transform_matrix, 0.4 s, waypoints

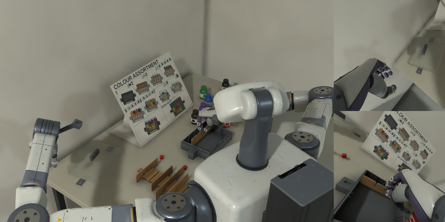R 593 -278 847, 15 5 -99, 95 27 16, 0, tips 15 42 124, 24 53 125, 7 54 125, -10 40 61, -20 38 55. L 615 370 972, 0 0 -100, -100 0 0, 30, tips 15 -24 124, 21 -69 126, 4 -69 125, -12 -70 122, -28 -72 109. Base. Camera -460 574 1833, 71 -45 -55, -54 -84 -2
right matrix: -0.274 0.950 0.149 0.593 0.962 0.270 0.049 -0.278 0.006 0.157 -0.988 0.847; gripper: 0.000; thumb: 0.015 0.042 0.124; index: 0.024 0.053 0.125; middle: 0.007 0.054 0.125; ring: -0.010 0.040 0.061; little: -0.020 0.038 0.055
left matrix: 0.000 -1.000 -0.001 0.615 -1.000 0.000 0.000 0.370 0.000 0.001 -1.000 0.972; gripper: 0.030; thumb: 0.015 -0.024 0.124; index: 0.021 -0.069 0.126; middle: 0.004 -0.069 0.125; ring: -0.012 -0.070 0.122; little: -0.028 -0.072 0.109
base: 0.000 0.000 0.000

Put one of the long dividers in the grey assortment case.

right matrix: -0.274 0.951 0.144 0.593 0.962 0.269 0.054 -0.279 0.012 0.153 -0.988 0.835; thumb: 0.022 0.084 0.098; index: 0.018 0.032 0.114; middle: 0.004 0.036 0.113; ring: -0.010 0.040 0.060; little: -0.020 0.038 0.054
left matrix: 0.000 -1.000 -0.001 0.616 -1.000 0.000 -0.001 0.370 0.001 0.001 -1.000 0.971; little: -0.027 -0.072 0.109
